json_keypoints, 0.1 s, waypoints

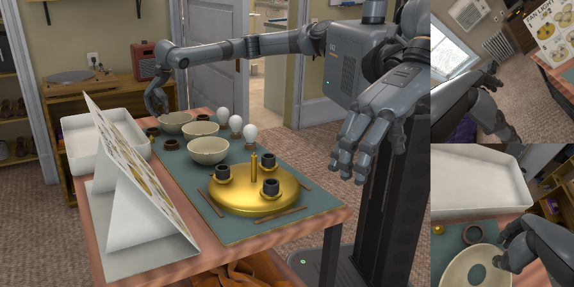R 672 -288 74, -28 17 -95, 82 -47 -32, 24, tips 17 26 124, 25 67 125, 6 67 124, -13 40 66. L 352 571 277, 0 0 -100, -94 -35 0, 96, tips 17 13 122, 29 -106 123, 6 -107 125, -18 -107 121. Camera 630 1012 518, -11 -90 -41, -99 13 -3
{"right": {"points": [705.1, -308.0, 187.3, 653.8, -277.1, 81.0, 690.2, -297.9, 66.6], "thumb": [16.8, 26.2, 123.7], "index": [25.3, 67.1, 124.7], "middle": [5.6, 67.0, 124.5], "ring": [-13.1, 40.3, 66.5]}, "left": {"points": [352.1, 571.8, 397.2, 297.4, 550.9, 277.5, 405.9, 591.9, 276.9], "thumb": [16.9, 12.7, 122.0], "index": [29.1, -106.0, 123.5], "middle": [5.6, -106.9, 124.6], "ring": [-18.0, -107.0, 121.0]}}

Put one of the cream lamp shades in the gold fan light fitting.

{"right": {"points": [702.1, -305.7, 167.7, 650.7, -274.8, 61.4, 687.5, -295.7, 46.9], "thumb": [16.5, 25.6, 123.2], "index": [25.1, 67.0, 124.6], "middle": [5.6, 67.3, 124.3], "ring": [-13.1, 40.3, 66.6]}, "left": {"points": [352.0, 571.4, 397.3, 297.2, 550.9, 277.6, 405.7, 591.9, 277.1]}}
